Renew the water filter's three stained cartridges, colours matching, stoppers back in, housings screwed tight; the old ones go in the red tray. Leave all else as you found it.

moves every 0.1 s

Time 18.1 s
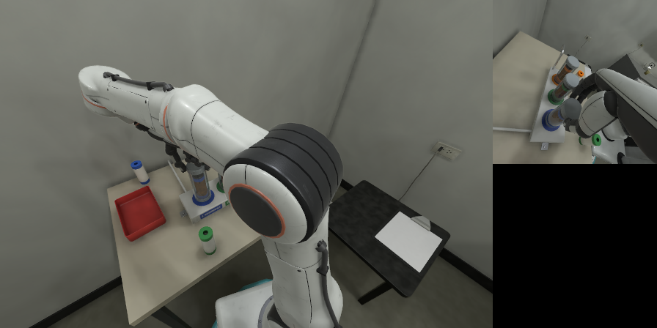C542 R455595362500600500596500527052t521530676i534604678m509603678r486558584l470558575e506531285

R501499500500497500500
R501499500500487500500i497479495r499501497l500501497
R502498500500476500500
R502498500500467500500r499502498l500501499
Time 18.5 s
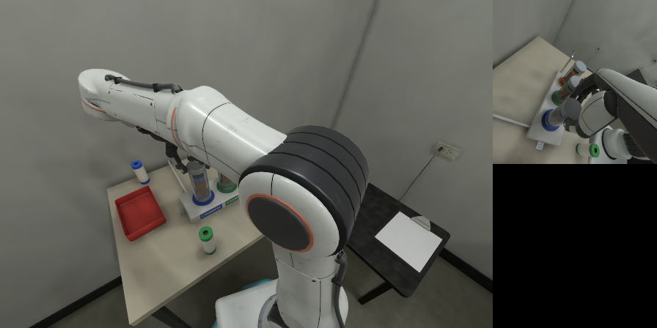C542 R456595362500600499589500545052t521530676i534604678m509603678r486559580l469559573e510530281

R502498500500463501500
R502498500501461501500
R502498500501461501500
R501498500501460501500
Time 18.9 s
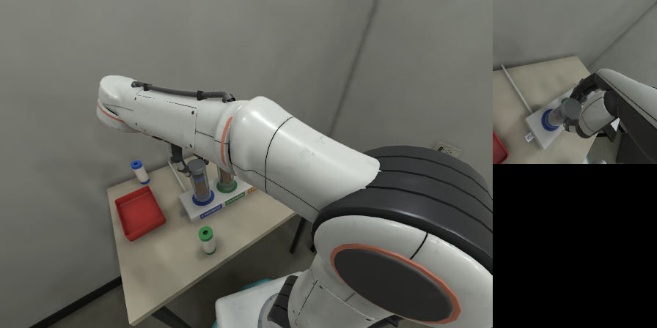C542 R456595362501600499543501590052t522530676i533604678m508603678r485560579l469559572e525528270

R501498500501460501500
R502498500501461501500
R502498501500462501500
R501498501500465502500
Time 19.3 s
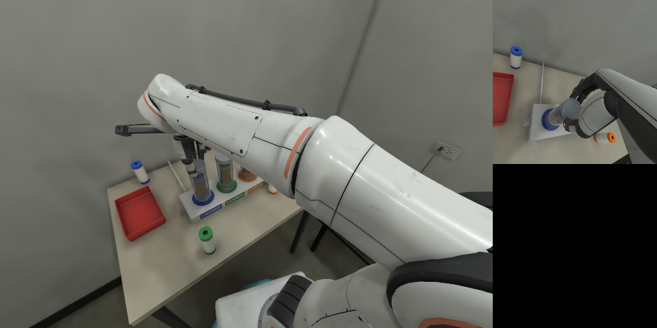C542 R456595363502600499486501599052t522530676i533604678m508602678r485560579l469559572e536529259

R501498500500469502500
R501498500501472502500
R501498500500473501500
R501498501500474501500
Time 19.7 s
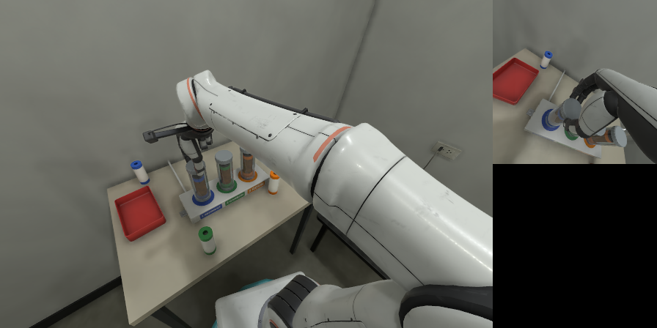C542 R456595363501600500445501584052t522530676i533604678m508602678r485560579l469559572e537530253

R501498501500474501500t502539489r500501500
R501497501500474501500
R500497501500474501500
R500497501500473501500
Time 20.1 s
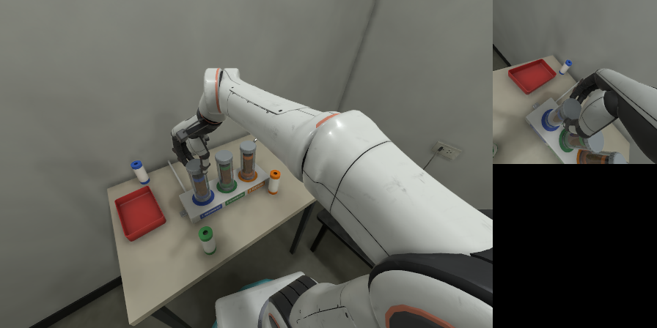C542 R456595363501600501417500556052t522530677i534604678m508602678r486561580l469560572e533529256

R500497501499471501500
R501498500499470500500
R501499500499467500500
R500499500499464501500
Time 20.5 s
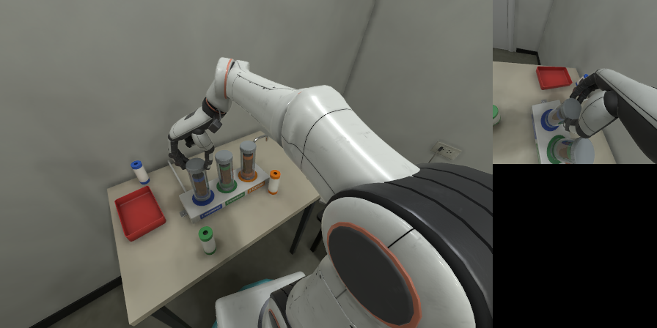C542 R455594363500600502401500510052t522530676i534604678m508603678r486561580l469560572e527528266

R500500500498462500500
R500500499498461499500
R500499500498461500500
R501499499498462500500
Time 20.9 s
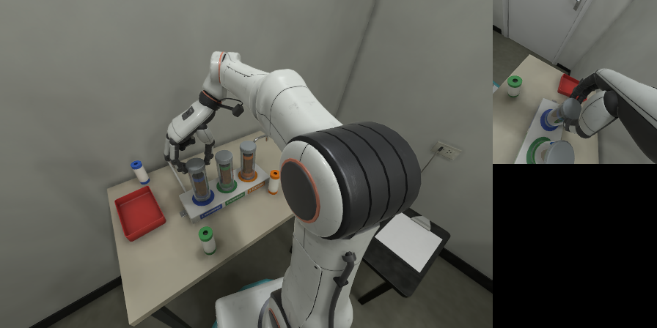C542 R455594363499600502408500460052t522530676i534604678m508603678r486561580l469560572e520529284

R501499499498471499500
R500499499498481499500
R500497499498491499500
R501495499t501539489
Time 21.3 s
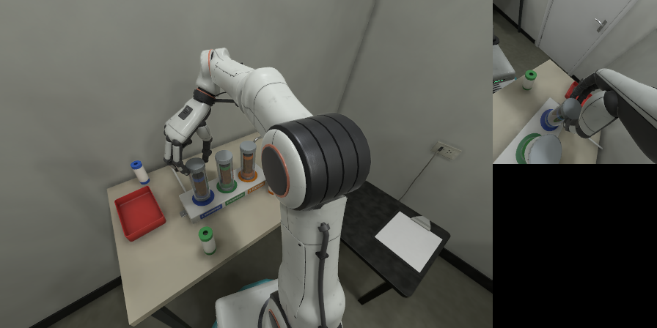C542 R455594363499600501426500433052t522530676i534604678m508603678r486561580l469560572e516532293

R502495498499500499500
hold
R501499499
hold
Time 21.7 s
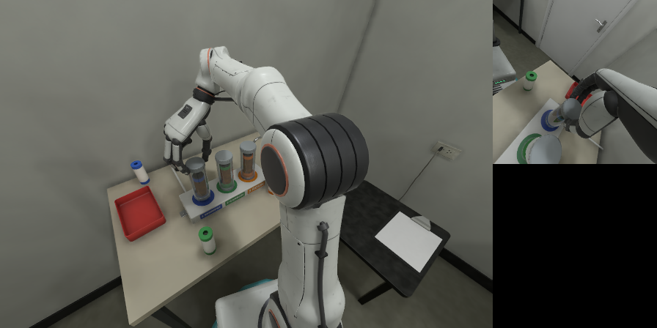C542 R455593363500600500426500433052t520530676i534604678m508603678r486561580l469560572e516532294

R501498499
R502494498
R503489498
R503480499500501500500
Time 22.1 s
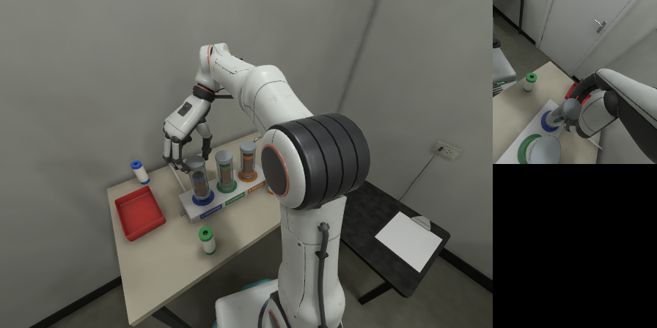C542 R456591363500600500426500433052t520530676i534604678m508603678r486561580l469560572e516532294

R502469499500503500500
R501458499500505500500
R501451499500507500500
R501447499500509500500
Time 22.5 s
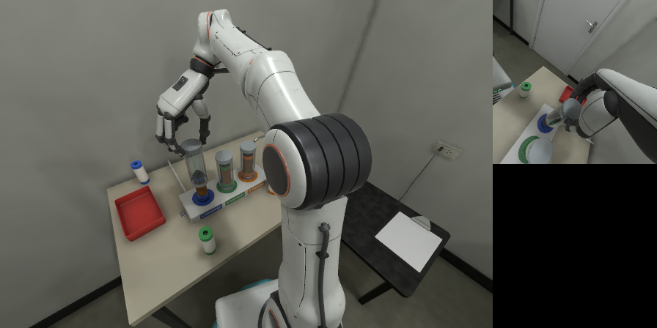C542 R456575363500600500421500439052t520530676i534604678m508603678r486561580l469560572e516532293

R500448498500509500500
R491458487500508500500
R481473475500508499500
R474490464500509500500
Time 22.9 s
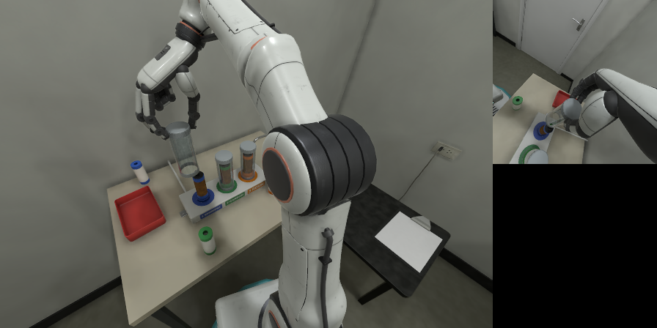C542 R450557356501600500413501451052t520530676i534604678m508603678r486561580l469560572e516531291

R472506460500509500500
R471516459500508501500
R471520461501508501500t504539489
R472523461501509502500
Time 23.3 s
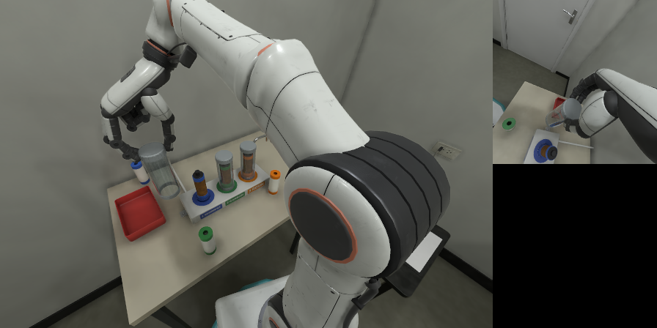C542 R437564339502600500407502463052t521530676i534604678m508603678r486561580l469560572e521528277

R473525462500509502500
R475528465500508502500
R475533467500508502500
R479538471500509502500
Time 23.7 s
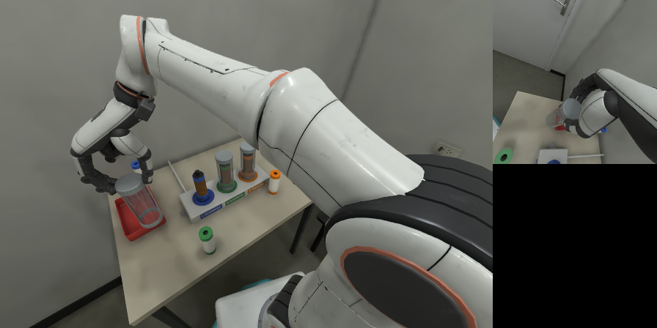C542 R426577324502600500403501475052t521530676i534604678m508603678r486561580l469560572e528528267

R483542475500509502500
R489544483501508502500
R494544490501508501500
R499537495500506501500
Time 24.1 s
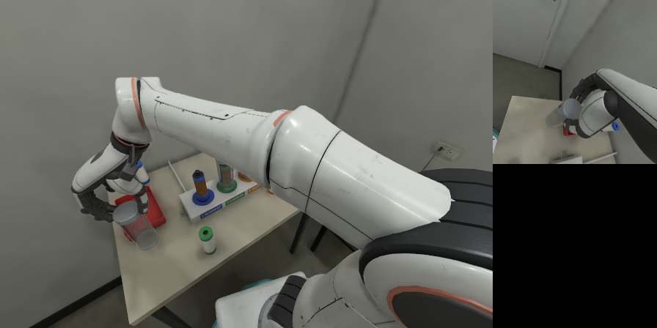C542 R421596318502600500401501488052t521530676i534604678m508603678r486561580l469560572e533528264

R501530498500505501500
R502521500
R502514500500502501500
R501510500
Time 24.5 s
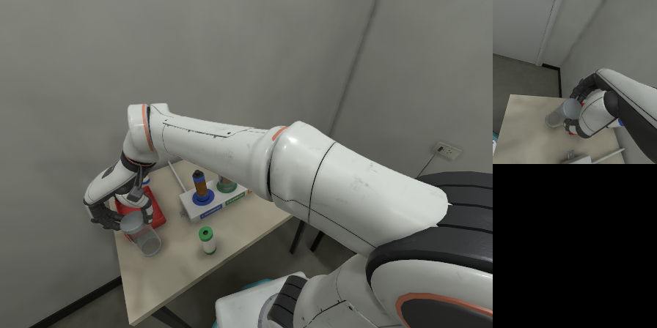C542 R421605318501600499400501492052t521530676i534604678m508603678r486561580l469560572e534528263

R501507500
R501505500
R501503500
hold
hold
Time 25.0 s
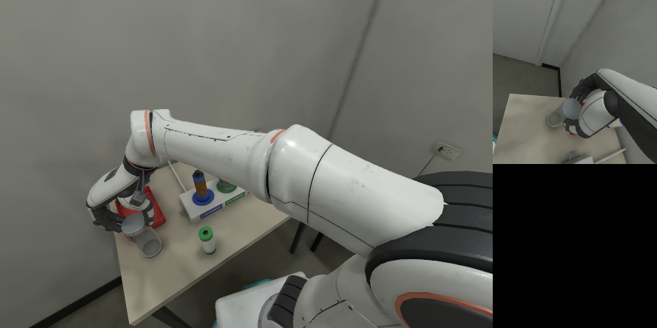C542 R421607318500600500400500492052t521530676i534604678m508603678r486561580l469560572e534528263

Rt501522495i499489498m500490497
R501499500t500502500i500499500m500499500
Rt500499500i500501500m500501500
Rt500499500i500501500m500501500
Rt500499500i500502500m500502500
Rt500498500i500502500m500502500
R501499501t500492500i499508500m500508500r500498503l500499502
Rt500492500i500508500r500499505l501497507
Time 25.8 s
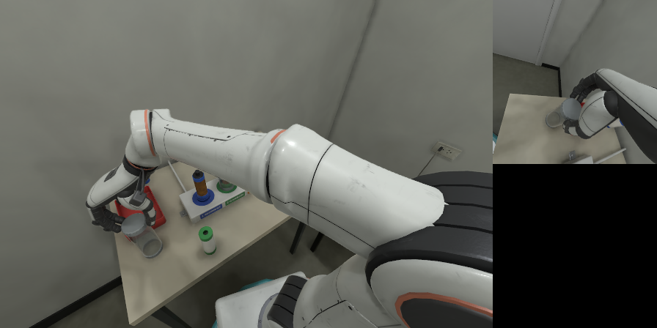C542 R421607318500600500400500492063t521524677i534609678m509608678r486560580l469559573e534528263

R501499500t500495500i500504500r500499505l501498505
Rr500498509l502497505
Rl501498504
R501499500r500499506l501498504
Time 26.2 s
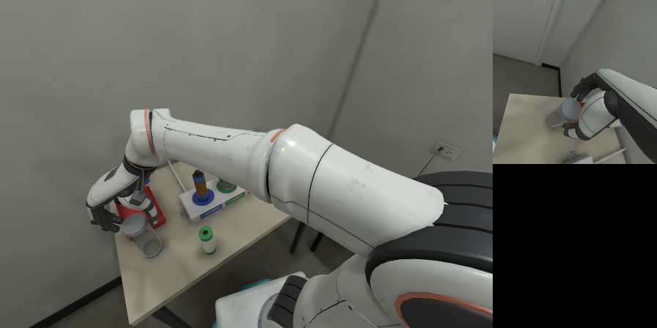C542 R421607318500600500400500492073t521519677i534613678m509613678r486557590l470555580e534528263

R501497500t500504500i500497500m500497500r500500503l500500504
R501488500500501500500t500505500i500495500m500495500r500500502
R501479500500504500500t500505500i500495500m500495500
R500481501500510500500t500504500i500495500m500495500
